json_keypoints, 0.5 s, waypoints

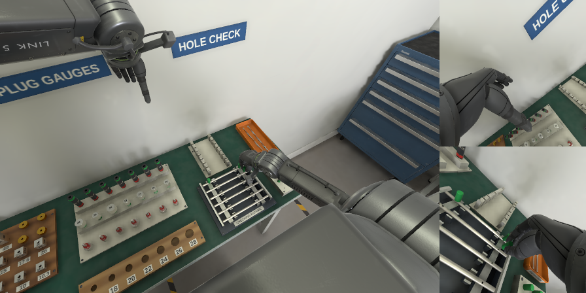R 432 -320 903, 8 -3 -100, 100 2 7, 6, tips 12 29 105, 18 48 106, 3 47 105, -8 34 55, -18 33 50. L 562 -64 1278, 0 0 -100, -100 0 0, 81, tips 13 10 103, 18 -89 104, 3 -90 105, -11 -90 102, -24 -88 86. Base. Head -29 52. Camera 120 -38 1557, 54 -30 -79, -48 -88 0
{"right": {"points": [422.8, -317.3, 1022.3, 418.9, -320.7, 901.7, 444.7, -320.2, 903.7], "thumb": [12.1, 29.2, 104.5], "index": [17.9, 48.1, 105.6], "middle": [3.3, 47.1, 105.4], "ring": [-8.0, 33.9, 55.4], "little": [-18.2, 33.3, 49.6]}, "left": {"points": [562.1, -64.7, 1397.7, 511.6, -64.5, 1277.8, 612.2, -64.4, 1277.6], "thumb": [12.7, 10.3, 103.3], "index": [17.7, -89.0, 104.2], "middle": [3.3, -89.5, 105.2], "ring": [-10.5, -90.1, 102.1], "little": [-23.7, -87.9, 85.7]}, "base": [0.0, 0.0, 0.000], "head": [-0.499, 0.901]}

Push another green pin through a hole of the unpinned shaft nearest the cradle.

{"right": {"points": [422.5, -316.4, 1016.4, 421.5, -319.9, 896.0, 441.5, -319.5, 897.5], "thumb": [13.7, 36.7, 102.4], "index": [17.3, 41.5, 103.3], "middle": [3.3, 47.0, 105.4], "ring": [-8.1, 34.3, 55.4], "little": [-18.0, 33.3, 49.2]}, "left": {"points": [562.2, -64.9, 1397.6, 511.6, -64.7, 1277.8, 612.2, -64.7, 1277.5]}, "base": [-1.0, -1.1, 0.001]}
